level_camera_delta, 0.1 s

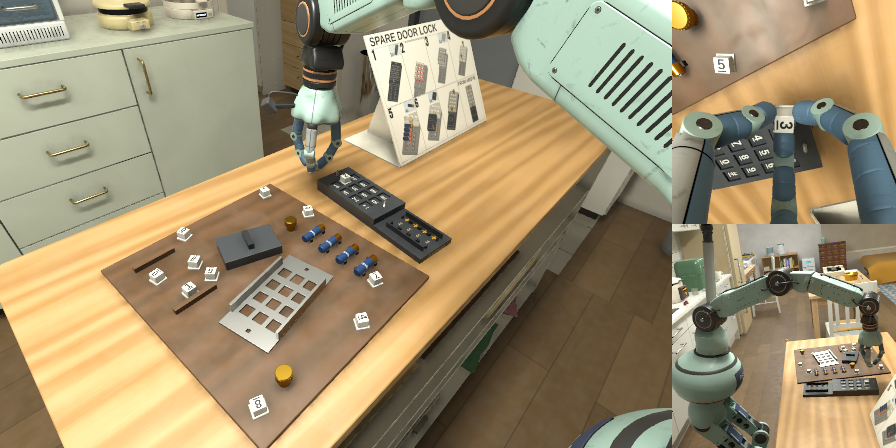R -30 382 663, -7 100 -6, 14 7 99, 15, tips 0 -16 146, 14 8 147, -13 7 147. Base. Camera 467, 3 63 78, 100 -4 0

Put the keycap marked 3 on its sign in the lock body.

R556504527500473500485t500505498i493496496m506496496 B500500500
